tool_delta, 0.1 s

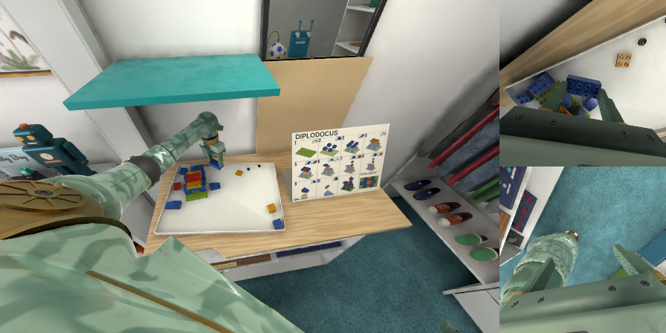R 387 652 -74, 0 100 0, 86 0 -51, 110. L -160 555 551, 1 100 1, 82 0 -57, 56. Base. Head 31 47. Camera 647, 0 73 68, 100 0 0

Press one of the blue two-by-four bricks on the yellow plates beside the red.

R500500500 L482488490499500481490 B500500500 E499500
